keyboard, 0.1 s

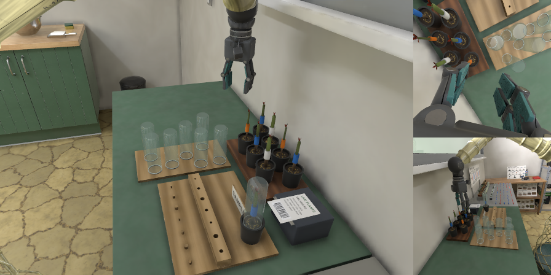R 103 365 864, 2 100 2, -89 1 45, 58. Base. Camera 644, 1 55 83, 100 -1 0

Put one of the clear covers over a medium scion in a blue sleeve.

> a7 f1 w1 k3 q2 j1
